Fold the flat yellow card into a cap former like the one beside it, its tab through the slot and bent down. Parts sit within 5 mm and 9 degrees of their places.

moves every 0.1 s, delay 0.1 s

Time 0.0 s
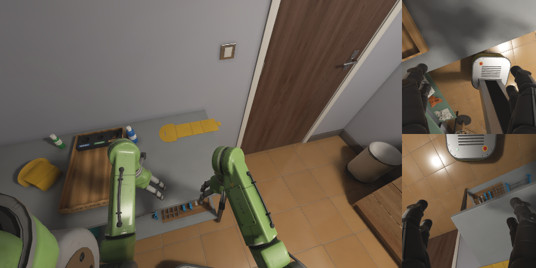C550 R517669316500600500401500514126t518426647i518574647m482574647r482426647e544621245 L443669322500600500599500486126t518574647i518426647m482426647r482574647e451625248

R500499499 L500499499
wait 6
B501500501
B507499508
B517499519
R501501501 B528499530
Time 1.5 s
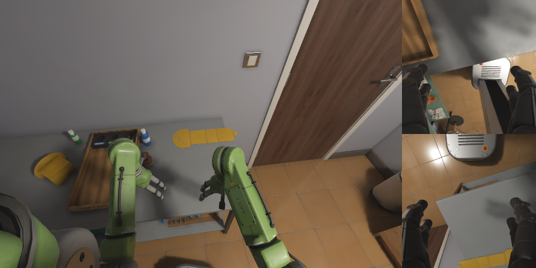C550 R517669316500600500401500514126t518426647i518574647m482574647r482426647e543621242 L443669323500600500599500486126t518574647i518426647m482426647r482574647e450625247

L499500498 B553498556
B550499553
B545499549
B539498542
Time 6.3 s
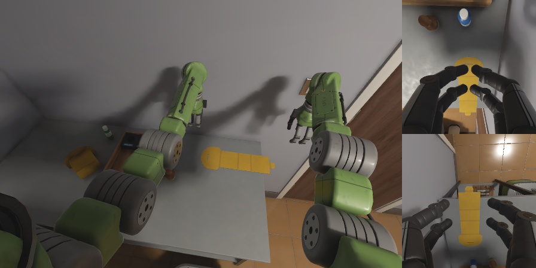C550 R600650376500600500484500401060t518462647i518537647m482537647r482463647e573582303 L491650394499600500516500599005t518511647i518490646m482490646r482510646e470597319

hold
hold
R499499498
hold
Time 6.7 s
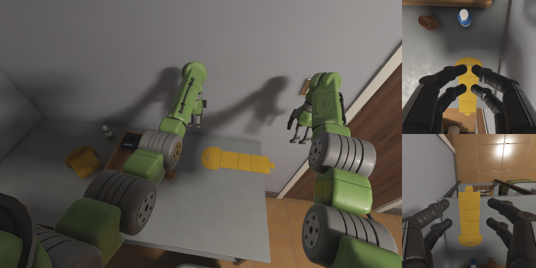C550 R600650376500600500484500401060t518462647i518537647m482537647r482463647e573583303 L492650394500600500516500599006t518511647i518489647m482489646r482511646e471598319

R498498497 L499498497
R497497496e499513501 L498497496e500496502
Le499496501
hold
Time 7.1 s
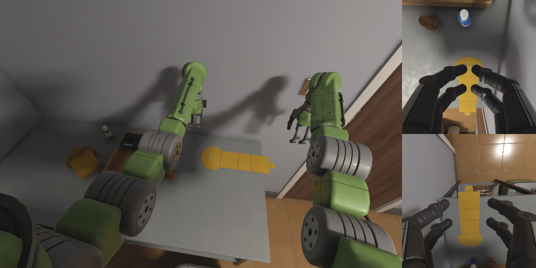C550 R599649376500600500484500401060t518462647i518538647m482537647r482463647e573585302 L491649394500600501516500599006t518511647i518489647m482489646r482511646e471598319

hold
hold
R499501498 L499501498
R499505498 L499505497e500504502
R499510498e500511503 L499510497e500509502
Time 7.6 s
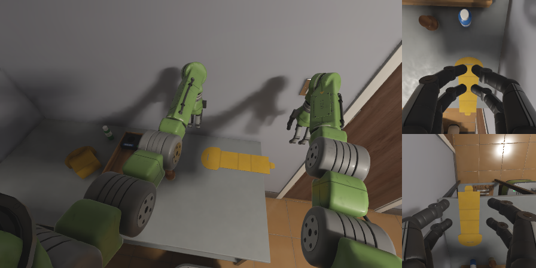C550 R599650376500600500484500401060t518462647i518538647m482537647r482463647e573587302 L491650394500600501516500599006t518511647i518489647m482489646r482511646e470598319

R499515498e500516503 L499515498e500514502
R499519498e500519502 L499518499e500518503
R499523498e500522502 L499523498e500522503
R499527498e500524503 L499527498e500523502
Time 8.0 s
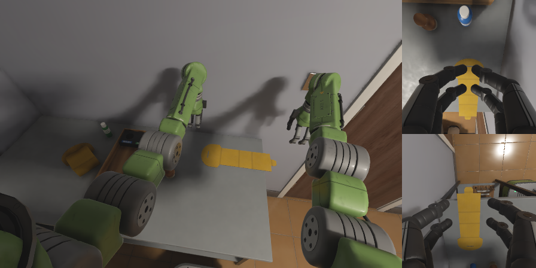C550 R599650376500600500484500401060t518462647i518538647m482537647r482463647e573586303 L491650394500600501516499599006t518511647i518489647m482489646r482511646e471597319

R499526498e500524503 L499527498e500521502
R498524498e500522502 L499525498e500520502
R498521498e500521502 L499521498e500519502
R499520498e500520502 L499520497e500519502
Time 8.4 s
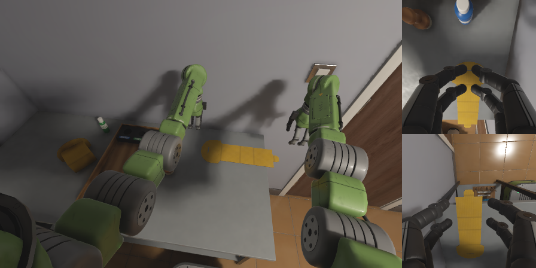C550 R599652376500600500484500401060t518462647i518538647m482537647r482463647e573587302 L491652393500600500516500599006t518511647i518489647m482489646r482511646e470598319

R499518498e501519503 L499518498e500518502
R499521498e500520502 L499521498e500519503
R499522498e500520502 L499521498e500519502
R499519498e500519502 L499519498e500518502
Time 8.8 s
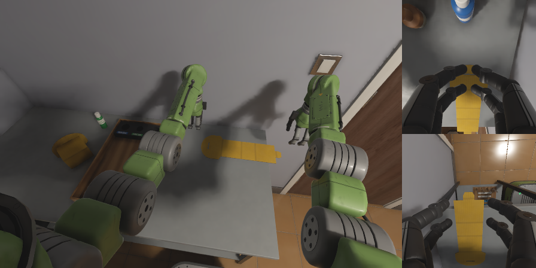C550 R599652376500600500484500401060t518462647i518538647m482537647r482463647e573587303 L491652393500600500516500599006t518511647i518489647m482489646r482511646e471598319

R499518498e500519502 L499518498e500517502
R499519498e500518502 L499519498e500517502
R499518498e500518502 L499519498e500517503
R499518498e500519502 L499519498e500518502
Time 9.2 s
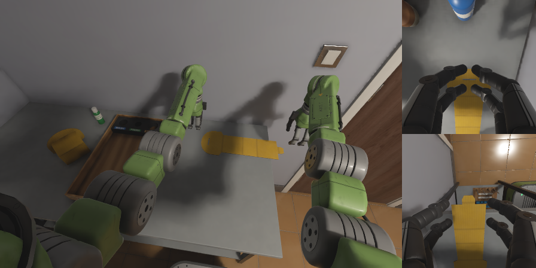C550 R599652376500600500484500401060t518462647i518538647m482537647r482463647e573587303 L491652394500600500516500599006t518511647i518489647m482489646r482511646e471598319

R499519498e500519502 L499519498e500518502
R499520498e500519502 L499519498e500518502
R499519498e500519502 L499519498e500517502
R499517498e500518502 L499518498e500516502
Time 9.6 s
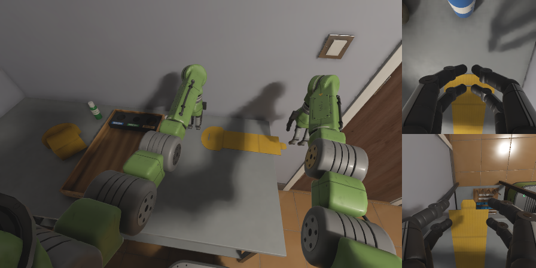C550 R599652376500600500484500401060t518462647i518538647m482537647r482463647e573587303 L491652393500600500516500599006t518511647i518489647m482489646r482511646e471598319

R499514498e500515502 L499514498e500515503
R499510498e500512502 L499509498e500513503
R499505498e500507502 L499504498e500506503
Le500499503
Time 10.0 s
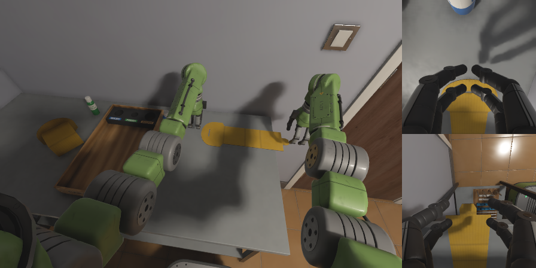C550 R599650376500600500484500401060t518462647i518538647m482537647r482463647e573587303 L491650393500600500516500599006t518511647i518489647m482489646r482511646e471598319

hold
L499500498
hold
hold
R498505500 L499506499
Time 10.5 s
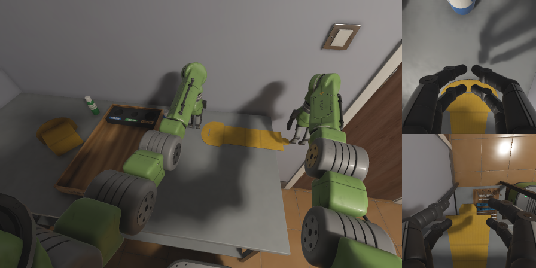C550 R599650376500600500484500401060t518462647i518538647m482537647r482463647e573588303 L491650394500600501516500599006t518511647i518489647m482489646r482511646e471599319

R497515502 L499516501499500499500
R496520502 L499521501
R496519500 L499520499500500500500
R497514499 L500516498
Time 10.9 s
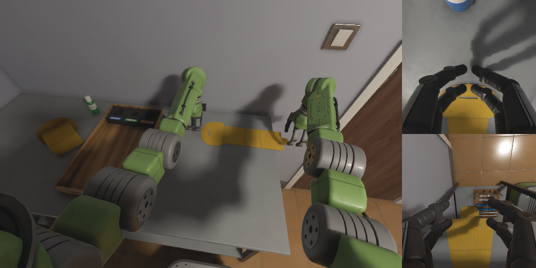C550 R599656377500600500484500401060t518462647i518538647m482538647r482462647e573589304 L491656395500600499516501599006t518511647i518489647m482489646r482511646e470598320

R498509498 L501512497
R498505498 L500506497
L500505497
R499500499
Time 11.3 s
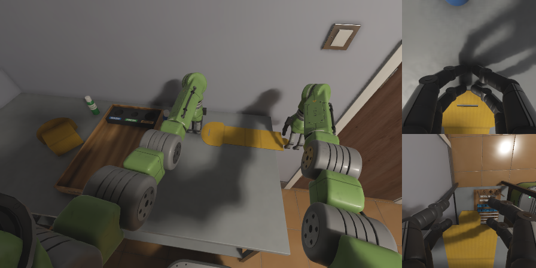C550 R598661378500600500484500401060t518462647i518538647m482538647r482462647e573591304 L492661395500600500516500599006t519511647i518489646m482489646r482511646e471599320

hold
Lt500501500
hold
Lt500502501
R500500500 Li500499501r500501501
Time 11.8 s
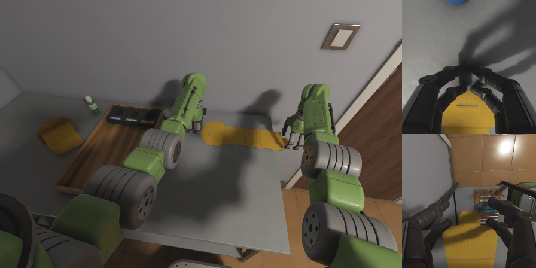C550 R598661378500600500484500401060t518462647i518538647m482538647r482462647e573591305 L492661395500600500516500599006t519511646i518489646m482489646r482511646e471598321

hold
Lm500500501
Lr500502501
Lt500502501
hold
R497499499 L502503496
R496498499 L504502496t500503501
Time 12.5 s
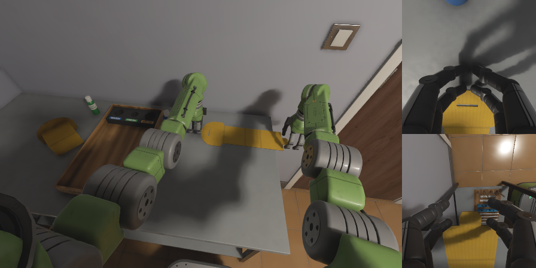C550 R598661378500600500484500401060t518462647i518538647m482538647r482462647e573591305 L492661395500600500516500599006t519511647i518489647m482489647r482511647e471598321

R496498499 L504502496
R496498497 L502502495t499502500m500499500r500502500
R496498489 L499502488
R495498481 L498502479m500498500
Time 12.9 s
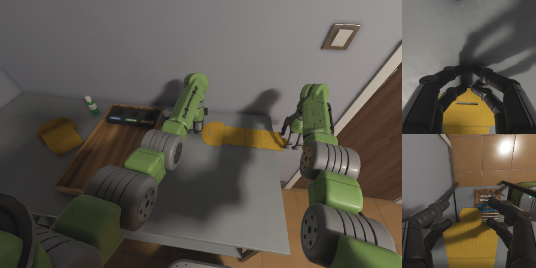C550 R597661377500600500484500401060t518462647i518538647m482537647r482462647e572592304 L493661394500600500516500599008t518513647i518489647m482489647r482512647e471599320

R492497473m500501500 L495502470i500498500
R490496468 L493502465t500499500r500500501
R488497466 L491502465
R486499468r500499500 L489502466i500501500m500501500r500498500
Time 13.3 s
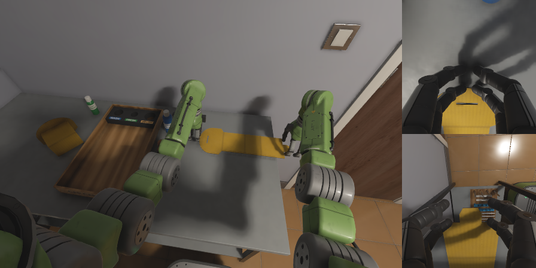C550 R594660366501600501484501401060t518462647i518538647m482538647r482462647e569601294 L490661382500600501516499599009t518513647i518488647m482488646r482513647e469612310

R484500470 L487502468t501499500i500501500m500500501r500499500
R482500471 L485502469m500500501r500499500
R478500473 L481502472r500499500
R474500476 L477502475m500499500
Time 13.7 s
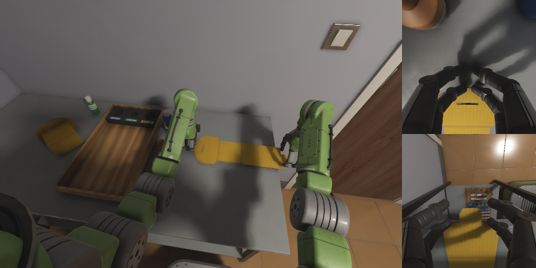C550 R588660353501600501484501401060t518462647i518538647m482538647r482462647e564608281 L484661370500600501516499599007t519512647i518489647m482490647r482512647e465622300

R470500482 L473502481m500498500
R469500489 L472502487
R472500495r500499499 L475502493
R477501499m500501499 L480502497i500499500
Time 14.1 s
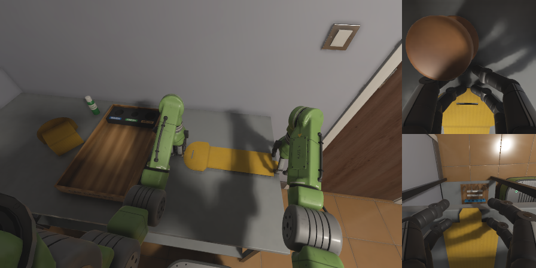C550 R577660347501600501484501401060t518462647i518538647m482538647r482462647e558611273 L473661363500600500516500599006t519511647i518489646m482489646r482511647e459625293

R486504500 L489502499
R495505500
hold
R498502499r500499501
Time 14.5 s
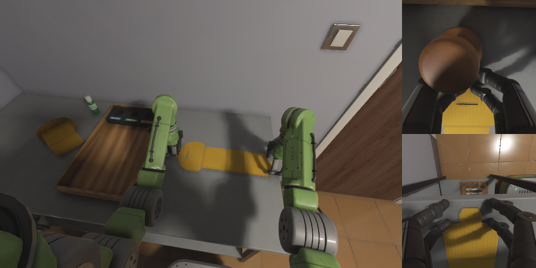C550 R572661347501600500484500401060t518462647i518538646m482538646r482462646e556612273 L469661364500600500516500599006t519511646i518489646m482489646r482510646e457626292

Rm500500501 Lr500502500
Rr500500501 Lm500499501
Lt499501501e499491495
R499502500 L502502498
R504502501 L507502500m500498501r500500501
R511502504 L514502503
R517502510 L520502508t500502500e508492508
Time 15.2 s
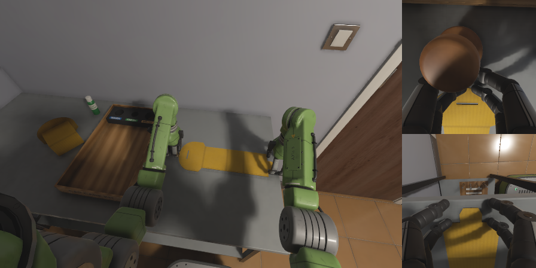C550 R574661347500600500484500401060t518462647i518538647m482538647r482462647e557612273 L470661364500600500516500599006t518510647i518489646m482489646r482512646e458625293

R520502514 L523502513e510489512
R518502514 L521502514r500501500e509492513
R513502511 L516502510e507495510
R506502506 L509502505r500502500
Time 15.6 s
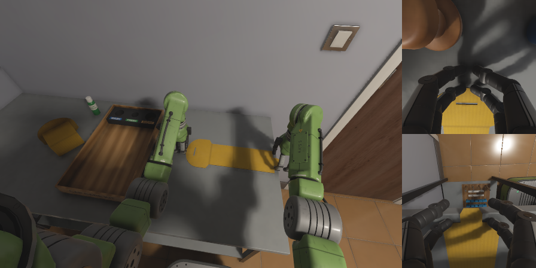C550 R581661353500600500484500401060t518462647i518538647m482539647r482463647e561610279 L477661369500600500516501599007t518512646i518489646m482488647r482510646e461622298

Rm500498500r500498500 Lm500500501
Lt501500501
hold
L502501498
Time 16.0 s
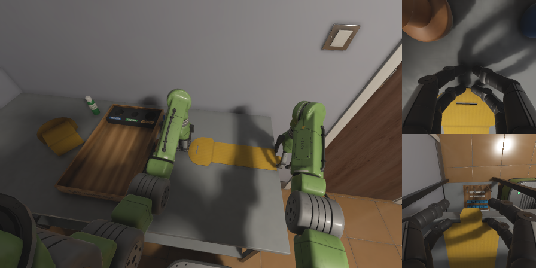C550 R583661354500600500484500401060t518462647i518538647m482539646r482462647e562609281 L479661371500600500516500599008t518512647i518489646m482488647r482512646e462620299

L502497497r500499500
R498502498m500498501 L503492496
R498502498500500500500 L504484496t500500499
L507478497
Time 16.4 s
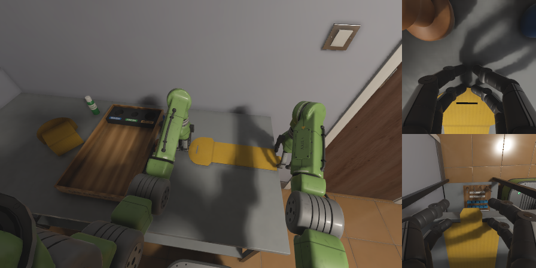C550 R583661354500600500485500401060t518462647i518538647m482539646r482462646e562609280 L479659370500600500516500599007t519512647i518489646m482489647r482511646e462620298

Rm500498500 L511473497
Rm500498500 L516472496m500500499
L522472496
L522474496
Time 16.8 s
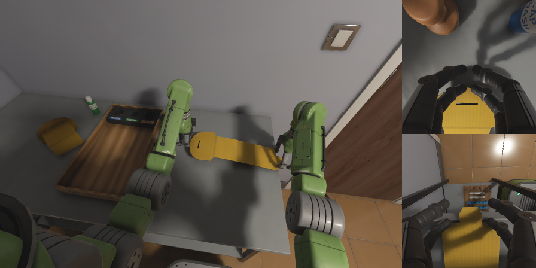C550 R584661354501600500485500401060t518462647i518538647m482538647r482461646e562609280 L482649369500600500516500599007t519512646i518489646m482489647r482511646e464613299

L522477496
L524480496
L526485495
Rr500501501 L527490495
